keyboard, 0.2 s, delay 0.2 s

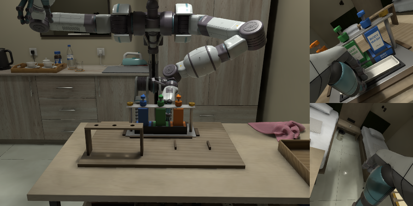R -532 13 1272, 0 100 0, -44 0 -90, 119, tips 21 -14 152, 30 130 154, 6 130 155. L 50 486 1224, -6 98 -18, 5 18 98, 1, tips 21 -47 153, 34 -68 155, 9 -69 154. Base. Camera 535, 0 31 95, 100 0 0

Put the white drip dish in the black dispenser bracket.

L> w1 z9 thumb 0 5 0 index 0 -5 0 middle 0 -4 0
